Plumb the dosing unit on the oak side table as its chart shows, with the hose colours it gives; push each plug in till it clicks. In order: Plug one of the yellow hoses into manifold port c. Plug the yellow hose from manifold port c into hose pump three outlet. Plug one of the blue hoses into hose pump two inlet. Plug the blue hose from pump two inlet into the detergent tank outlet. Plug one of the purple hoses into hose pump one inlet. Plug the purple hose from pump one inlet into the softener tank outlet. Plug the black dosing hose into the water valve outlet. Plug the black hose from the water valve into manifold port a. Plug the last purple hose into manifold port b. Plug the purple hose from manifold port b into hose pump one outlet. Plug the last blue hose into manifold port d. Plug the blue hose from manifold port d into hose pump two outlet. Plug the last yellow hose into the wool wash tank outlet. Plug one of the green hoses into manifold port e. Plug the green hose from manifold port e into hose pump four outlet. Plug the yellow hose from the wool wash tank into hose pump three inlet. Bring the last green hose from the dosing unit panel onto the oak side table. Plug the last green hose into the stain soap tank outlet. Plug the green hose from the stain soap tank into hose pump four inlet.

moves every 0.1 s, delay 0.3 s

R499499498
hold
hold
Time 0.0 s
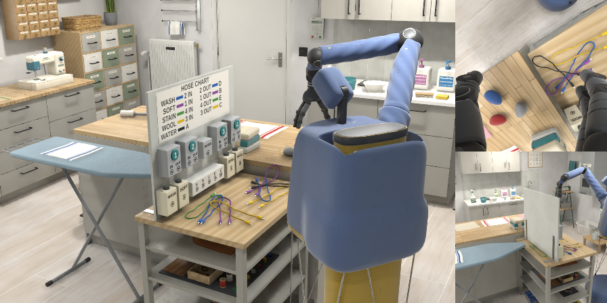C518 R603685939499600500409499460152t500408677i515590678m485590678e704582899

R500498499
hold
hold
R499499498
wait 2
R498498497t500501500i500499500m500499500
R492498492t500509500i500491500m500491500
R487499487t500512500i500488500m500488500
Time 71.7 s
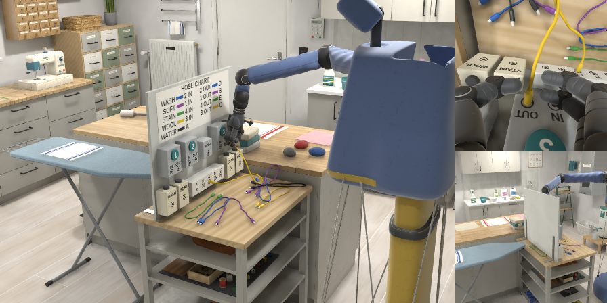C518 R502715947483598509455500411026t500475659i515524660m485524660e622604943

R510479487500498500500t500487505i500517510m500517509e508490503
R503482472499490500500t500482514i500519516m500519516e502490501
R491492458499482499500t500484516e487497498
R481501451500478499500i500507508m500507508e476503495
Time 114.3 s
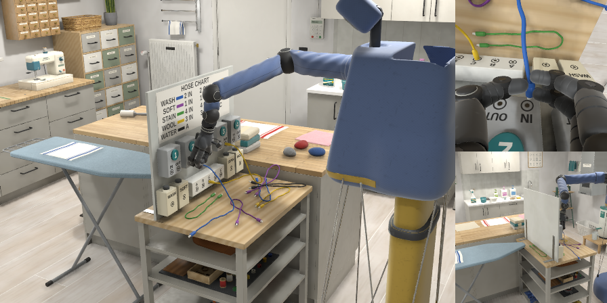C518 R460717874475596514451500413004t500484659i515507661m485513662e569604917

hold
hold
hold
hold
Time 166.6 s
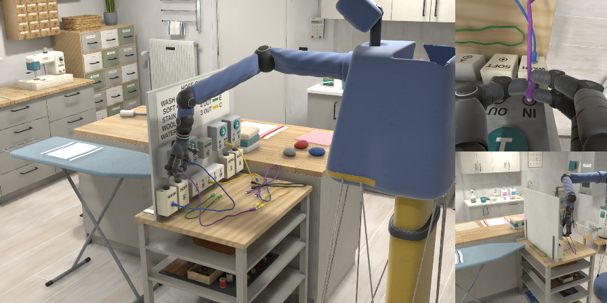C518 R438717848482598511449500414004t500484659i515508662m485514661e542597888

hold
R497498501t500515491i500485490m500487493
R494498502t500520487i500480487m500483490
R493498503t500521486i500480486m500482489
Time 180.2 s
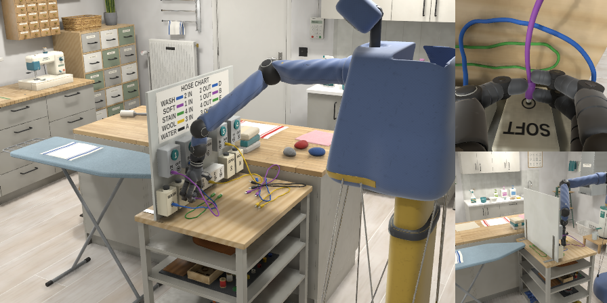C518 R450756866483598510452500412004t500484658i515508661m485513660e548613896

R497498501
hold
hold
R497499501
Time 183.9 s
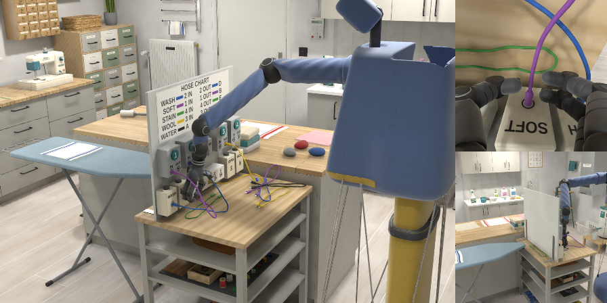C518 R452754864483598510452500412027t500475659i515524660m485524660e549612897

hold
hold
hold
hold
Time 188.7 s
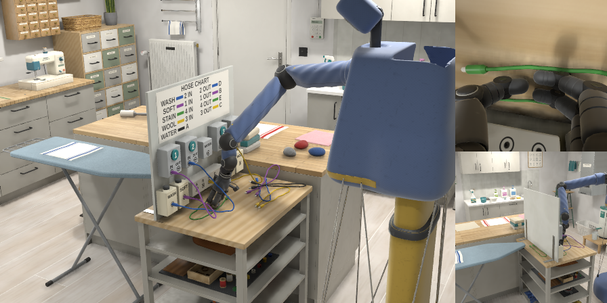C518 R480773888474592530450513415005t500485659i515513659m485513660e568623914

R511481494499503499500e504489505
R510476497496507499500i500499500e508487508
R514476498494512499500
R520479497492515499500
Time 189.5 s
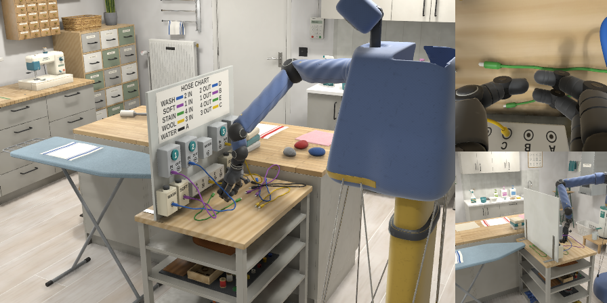C518 R497760882480595523433504426006t500485659i515513660m485513660e579617923

R506494498
hold
R500498498500500500500
hold
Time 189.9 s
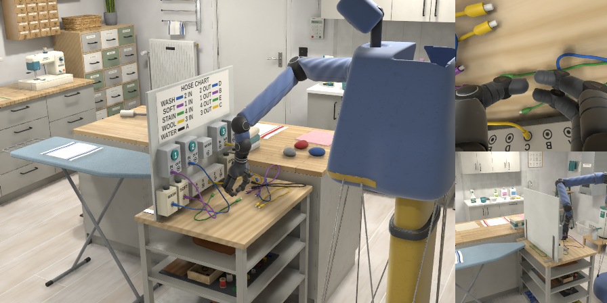C518 R502755881484597518423500436006t500485659i515513660m485513660e584615927

hold
R501499502499507500500t500499500i500502500m500502500
R501499505499515500500t500490500i500510500m500510500e499504499
R502498507499522500500e497503498
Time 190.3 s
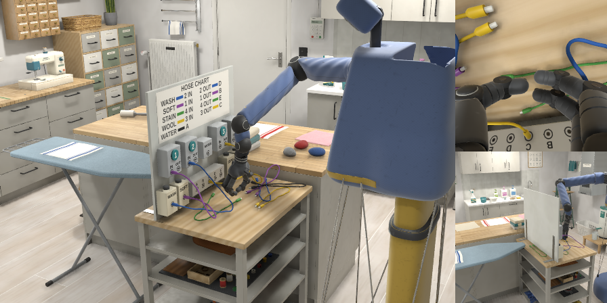C518 R502755881484597518423500436006t500485659i515513660m485513660e584615927

R501498509498527499500e497505498
R502498511498529499500e499510498
R502498511498530499500e500509499
R502498511498531500500e500508499
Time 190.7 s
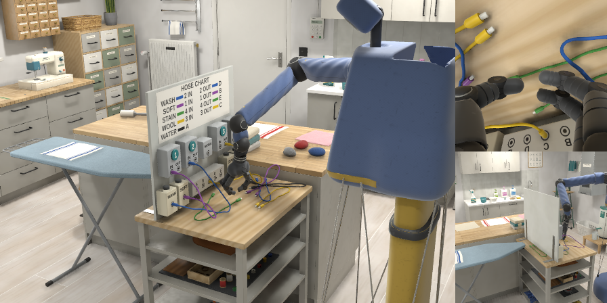C518 R503755884490598519407498462024t500476659i515522660m485522660e584617926

R501497511498531500500e500507499
R502497512498530499500
R502497512498530499500
R503499511498529500500
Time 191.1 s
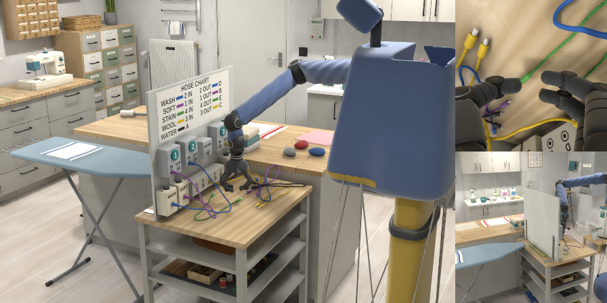C518 R504755889498598518400498502026t500475659i515523660m485523660e584619926

R501498510498527500500
R502498508498522500500e503505501
R501498505499516500500
R501498502500508500500
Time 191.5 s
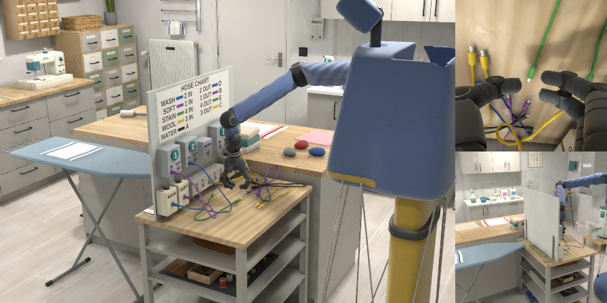C518 R505754895506599513413499549026t500475659i515523660m485523660e586623926

hold
hold
R500498499500500500500
hold
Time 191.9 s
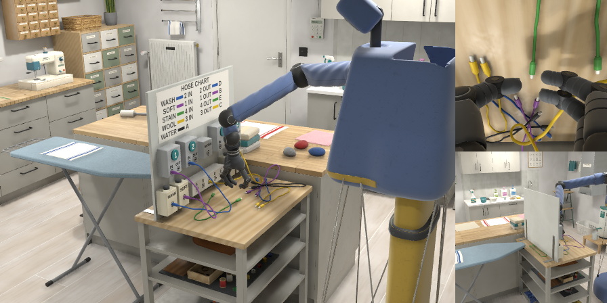C518 R505754897508599511421500561026t500475659i515523660m485523660e587624927

R500505499
R500514500501499500500
R500524500501497501500
R499531499501496501500
R501531499501497501500e495518493
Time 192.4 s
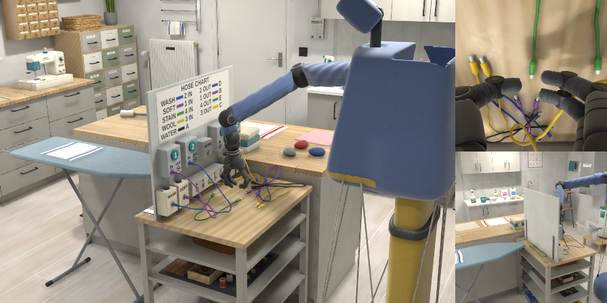C518 R505755897508599511421500561026t500475659i515523660m485523660e587624927

R500525499
R501518499
R501513499
R500507499
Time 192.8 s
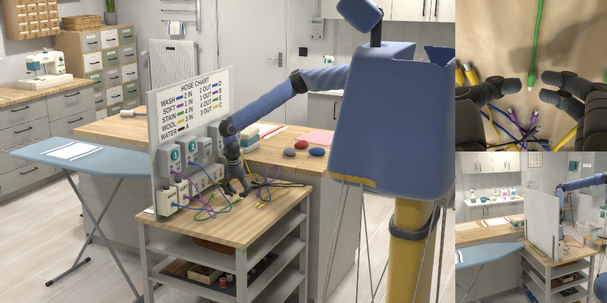C518 R505769897507599512418499558026t500475659i515523660m485523660e585632924

hold
R501500498
Ri500501501
hold
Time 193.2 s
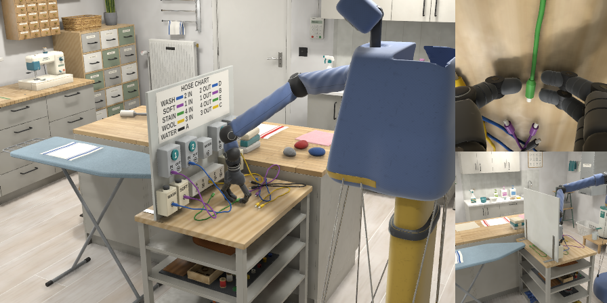C518 R505774897507599512418499558026t500475659i515523660m485523660e584635923

hold
R501501499t500506500i500496501m500495500
R501502499
Ri500496501
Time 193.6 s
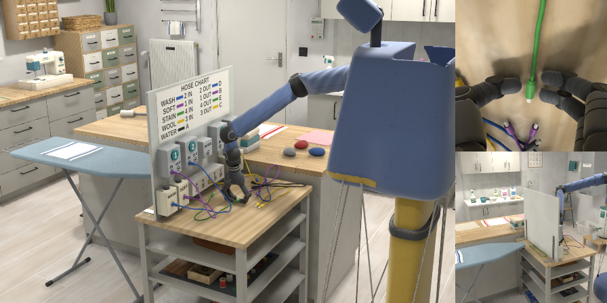C518 R505774897506599512418498558026t500475659i515523659m485523660e585635923

Rt500503500i500496501m500495500
Rt500502500i500496501m500495500
R502501499t500503500m500495500
Rt500503500i500497501m500495500
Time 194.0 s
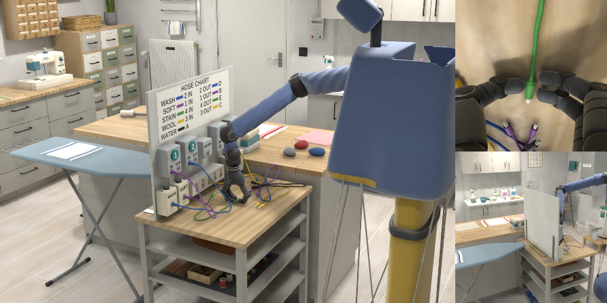C518 R504775897506599512418498558016t500480659i515519659m485518660e585635923

Rt500499500i500497502m500501500
Rt500498500i500497502m500501500
Ri500497501
Ri500497501
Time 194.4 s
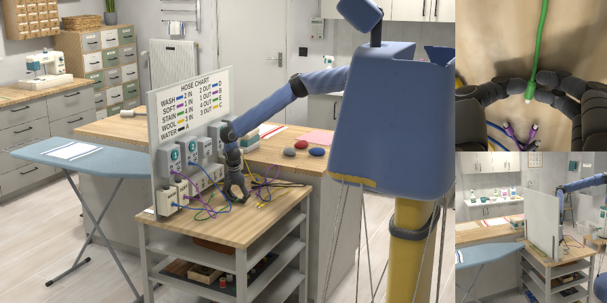C518 R504775898506599512418498558009t500483658i515515658m485514660e585635923

Ri500497501
Ri500497502
Ri500497502
Ri500497502
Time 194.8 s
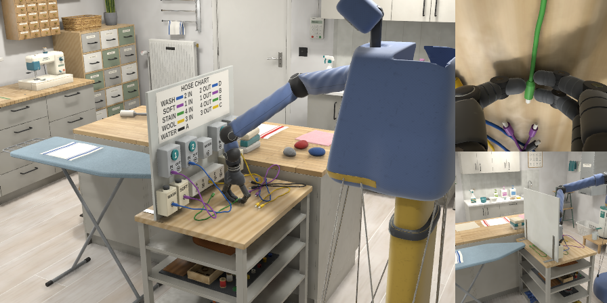C518 R504775898506599512418498558010t500481658i515512659m485515660e585635923

Ri500496501
Ri500496501
Ri500496501
Ri500496501
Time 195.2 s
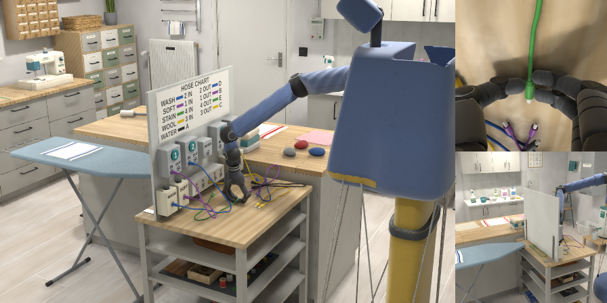C518 R504775898506599512418498558009t500480659i515509659m485515660e585635923

Ri500496501
Ri500496501
Rt500504499i500499500m500498499
Rt500509496i500496498m500494497
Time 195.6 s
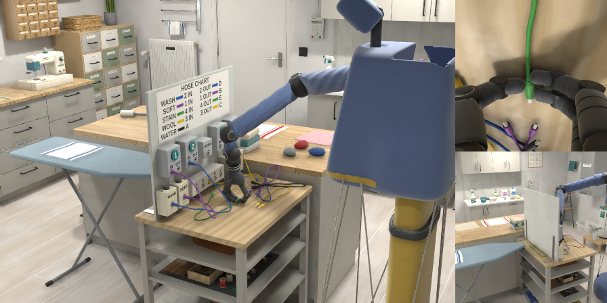C518 R504774898506599512418498558009t500480659i515507659m485515660e585635923

Rt500514493i500492495m500490495
Rt500514493i500490495m500489495
Rm500490495
Rt500512494
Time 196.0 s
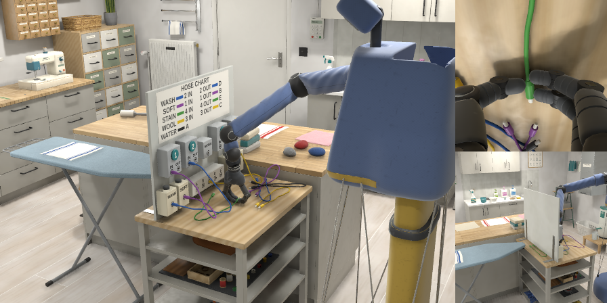C518 R504775898506599512418498558006t500482658i515507659m485514660e585635923

Rm500490495
R502500498
R502493498t500510495m500491496
R503486496i500491496
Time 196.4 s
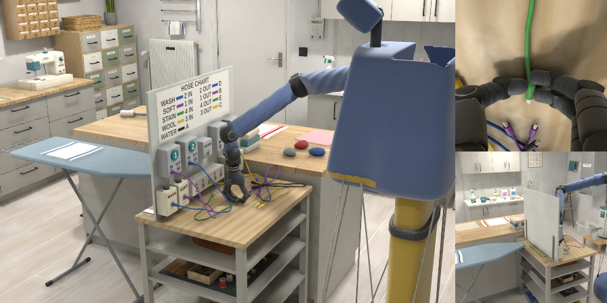C518 R504775898506599512418498558003t500484657i515507659m485513659e585635923

R506484483500501500500t500508496i500492496m500492497e498492501
R512486468500502499500t500506497i500493497m500494497e497497499
R516491457500503499500e495504496
R518496452500503499500m500494497e494508494
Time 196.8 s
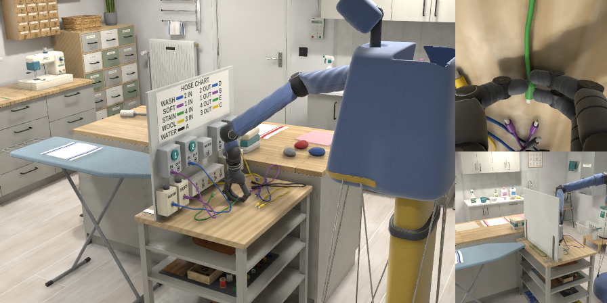C518 R505771897506599512419498558003t500484658i515507660m485513660e585633924

R517497451499503499500t500504498i500495497m500496498e491509492
R516498451499503499500t500503499i500496498m500497499e491509492
R515499453e489510490
R514499456e488510489
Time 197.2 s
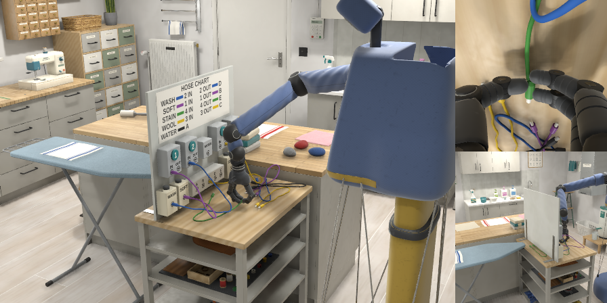C518 R512769878507599512421499561004t500484658i515507661m485513660e583634922

R511499465
R508499474e498517493
R506499479e510535494
R506500479e518549492
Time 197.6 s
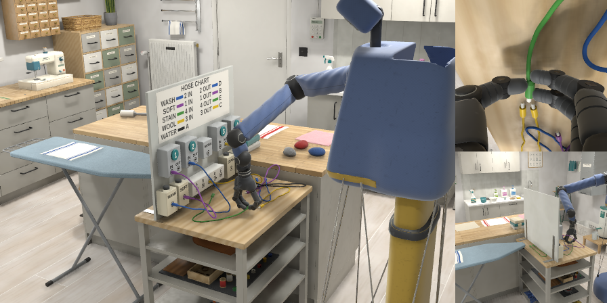C518 R518769859508599511422499563005t500483659i515508662m485513660e579638918

R505502481499500500500e515541492
R503503487e507521495
hold
hold
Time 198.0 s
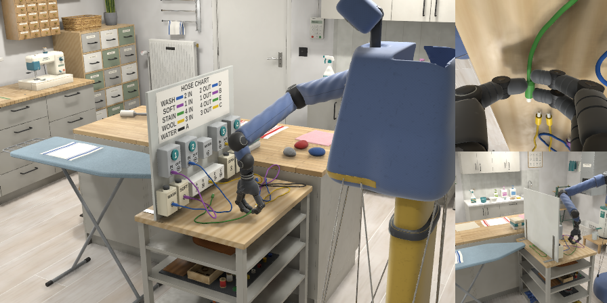C518 R521769850508599510422500563005t500483659i515508662m485513660e583654915

hold
R501498499
R502502495
R504511487499499500500t500500499i500502498m500502499e502514494
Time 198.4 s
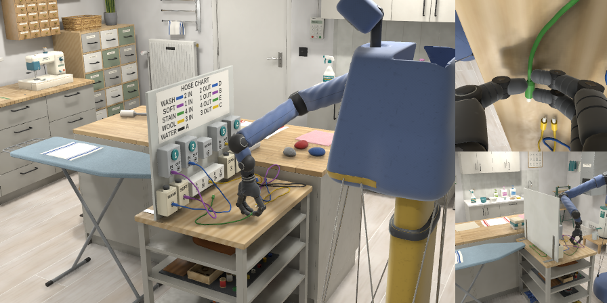C518 R521770848508599510422500563005t500483659i515508662m485513660e583655914

R505515483t500494501i500511498m500508500e503520491
R503509489t500492501i500514498m500510500
Rt500492501i500513498
R501500499t500495499i500510499
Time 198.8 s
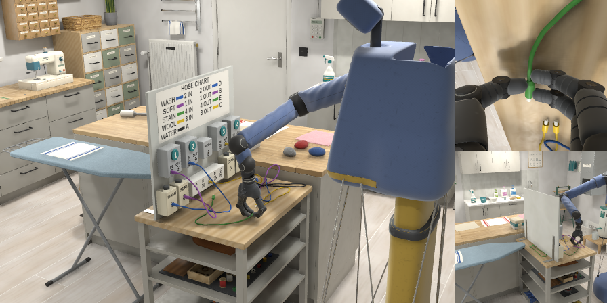C518 R522772846508599509422501563006t500483659i515510662m485513660e584658913

Rt500499499i500506499
Ri500504500
hold
Ri500501501
